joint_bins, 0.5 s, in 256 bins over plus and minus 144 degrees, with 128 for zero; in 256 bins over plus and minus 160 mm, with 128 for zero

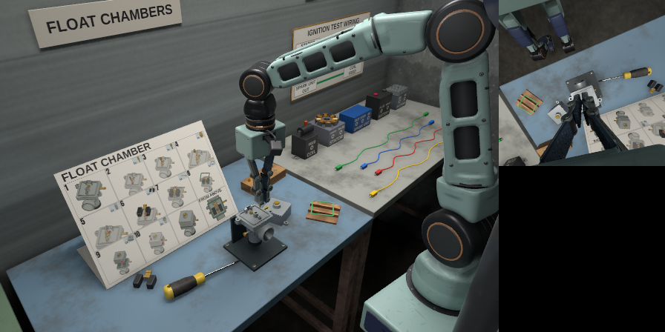R joints 6 11 38 106 -7 66 -147, 402 193 192, -1 0 -100, -2 100 0, 4. Torso joints 284. Base. Camera -198 622 719, 71 -47 -52, -56 -82 -3

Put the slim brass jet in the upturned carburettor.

128 130 128 129 127 126 129 0 128 128 128 128
